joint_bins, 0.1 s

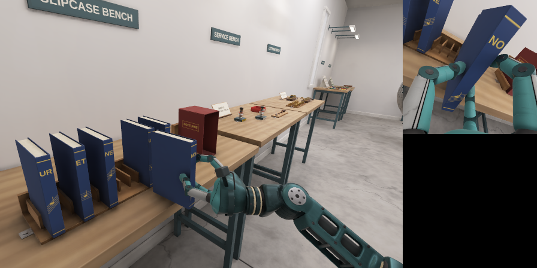R joints 23 -20 136 64 -46 35, 472 -90 106, 92 -39 2, -39 -92 0, 43, tips 0 -16 152, 32 18 154, -32 18 154. Torso joints 580. Base. Camera 336 354 377, 23 -92 -32, -97 -26 5

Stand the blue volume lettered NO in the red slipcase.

155 132 126 143 104 122 49 128 128 128 128 128 128 128 128 128 128 128 128 128
